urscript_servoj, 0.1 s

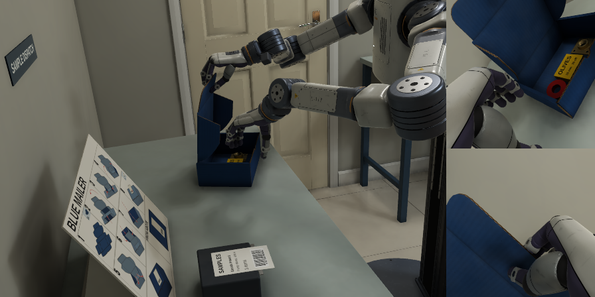R joints 61 24 -68 112 2 -85 65, 619 -31 1059, 54 -2 -84, 84 8 54, 0, tips 16 39 124, 19 53 126, 4 51 123, -12 47 122, -28 49 109. L joints 59 65 -74 120 59 -39 18, 511 181 945, 15 -12 -98, -73 65 -19, 70, tips 16 -4 125, 21 -89 125, 4 -90 125, -13 -89 122, -28 -91 108. Torso joints 723. Base. Camera 514 1348 1440, 6 -92 -39, -100 -2 -9
servoj([1.0660, 0.4245, -1.1788, 1.9574, 0.0286, -1.4816, 1.1356]) # right
rq_move(255) # right
set_thumb([0.016, 0.039, 0.124]) # right
set_index([0.019, 0.053, 0.126]) # right
set_middle([0.004, 0.051, 0.123]) # right
set_ring([-0.012, 0.047, 0.122]) # right
set_little([-0.028, 0.049, 0.109]) # right
servoj([1.0353, 1.1425, -1.2924, 2.0888, 1.0297, -0.6824, 0.3196]) # left
rq_move(69) # left
set_thumb([0.016, -0.004, 0.125]) # left
set_index([0.021, -0.089, 0.125]) # left
set_middle([0.004, -0.090, 0.125]) # left
set_ring([-0.013, -0.089, 0.122]) # left
set_little([-0.028, -0.091, 0.108]) # left
set_torso([0.723])
set_base([0.000, 0.000, 0.0000])

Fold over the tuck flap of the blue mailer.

servoj([0.9956, 0.4597, -1.3009, 2.0001, -0.3191, -1.4240, 1.2639]) # right
set_thumb([0.018, 0.058, 0.117]) # right
set_index([0.020, 0.038, 0.120]) # right
set_middle([0.004, 0.049, 0.122]) # right
set_ring([-0.012, 0.045, 0.120]) # right
servoj([1.1834, 0.9854, -1.3412, 1.7839, 1.4735, -0.7956, -0.1930]) # left
set_middle([0.004, -0.090, 0.126]) # left
set_ring([-0.013, -0.089, 0.121]) # left
set_base([0.000, 0.000, 0.0001])
